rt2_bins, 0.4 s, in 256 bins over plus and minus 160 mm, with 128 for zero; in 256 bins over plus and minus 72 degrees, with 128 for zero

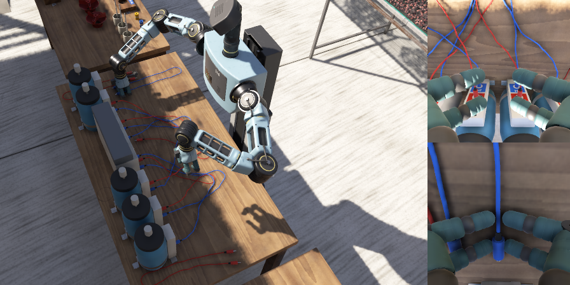R 427 -422 -8, 0 0 -100, -4 100 0, 7, tips 19 -11 109, 19 11 109, -19 13 109, -19 -14 109. L 382 290 242, 0 0 -100, 0 100 0, 26, tips 19 21 109, 19 -21 109, -19 -21 109, -19 21 109. Base. Camera 755 1123 1626, -30 -52 -80, -89 45 5

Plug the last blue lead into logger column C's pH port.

0 128 128 128 128 128 128 255 128 132 128 128 124 128 128 130 128 128 127 128 128 128 128 128 128 128 196 128 128 128 128 128 128 128 128 128 128 128 128 128 128 128
